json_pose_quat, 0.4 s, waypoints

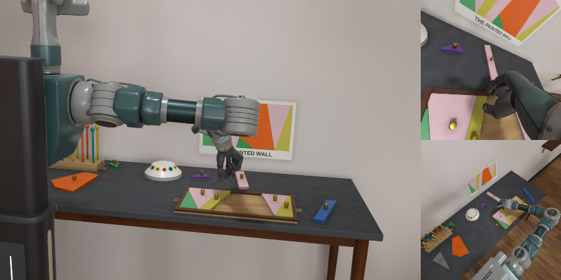R 485 -434 74, -3 5 -100, 91 -42 -5, 25, tips 15 26 125, 21 67 125, 4 66 125, -9 33 67, -20 34 61. Base. Camera -1034 -598 569, 96 14 -23, 15 -99 4
{"arm": {"position": [0.485, -0.434, 0.074], "rotation": [0.031, -0.841, -0.540, 0.001], "gripper": 0.025, "thumb": [0.015, 0.026, 0.125], "index": [0.021, 0.067, 0.125], "middle": [0.004, 0.066, 0.125], "ring": [-0.009, 0.033, 0.067], "little": [-0.020, 0.034, 0.061]}, "base": [0.000, 0.000, 0.000]}

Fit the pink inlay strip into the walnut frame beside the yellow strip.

{"arm": {"position": [0.641, -0.472, 0.073], "rotation": [0.003, -0.796, -0.605, -0.004], "thumb": [0.015, 0.027, 0.125], "ring": [-0.009, 0.032, 0.068], "little": [-0.019, 0.034, 0.060]}}
